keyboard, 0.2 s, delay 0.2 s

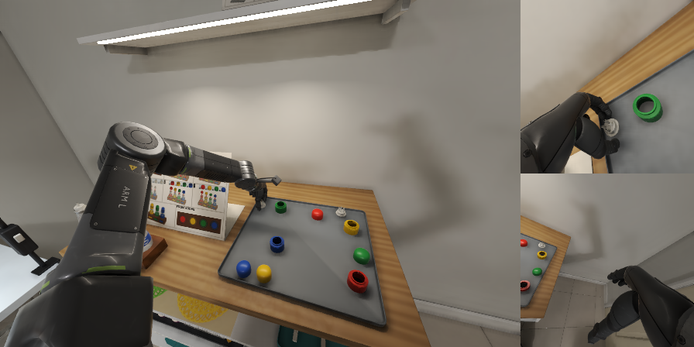R 373 100 111, 0 100 0, 64 0 77, 96, tips 15 -12 123, 21 106 124, 4 106 125, -13 107 122, -28 104 102. L -33 485 615, 0 100 0, -25 0 -97, 46, tips 15 -17 124, 24 -77 126, 6 -77 126, -10 -40 66, -22 -39 59. Base. Camera 508, -4 49 87, 100 7 0

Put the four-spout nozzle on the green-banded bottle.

L> x26 thumb 0 -7 0 index 0 8 0 middle 0 8 0
